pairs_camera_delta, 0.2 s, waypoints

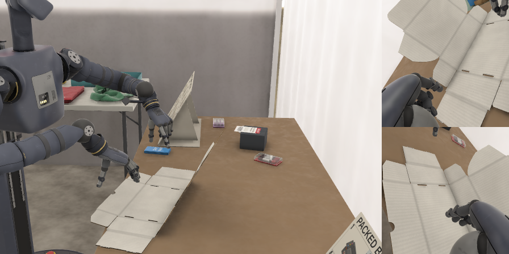R -242 175 1422, -1 94 33, 88 -15 45, 96, tips 15 -12 123, 21 106 124, 4 106 125, -13 107 122, -28 104 102. L -123 62 1698, 4 96 26, -62 -18 76, 72, tips 15 12 123, 16 -106 123, 6 -44 75, -10 -40 66, -21 -39 60. Base. Camera 1516, 1 -94 -33

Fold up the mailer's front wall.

R: position x=+4 y=+2 z=-3 rotation rx=+0.0 ry=-1.9 rz=-0.6 thumb thumb_x=+0 thumb_y=+0 thumb_z=+0 index index_x=+0 index_y=+0 index_z=+0 middle middle_x=+0 middle_y=+0 middle_z=+0 ring ring_x=+0 ring_y=+0 ring_z=+0 little little_x=+0 little_y=+0 little_z=+0 | L: position x=-4 y=+3 z=-5 rotation rx=-0.3 ry=-1.3 rz=-0.9 grip=-12 thumb thumb_x=+0 thumb_y=-13 thumb_z=+2 index index_x=-1 index_y=+14 index_z=+2 middle middle_x=+0 middle_y=+0 middle_z=+0 ring ring_x=+0 ring_y=+0 ring_z=+1 little little_x=+0 little_y=+0 little_z=+0 | base forward=+0 left=+0 turn_left=+0.0
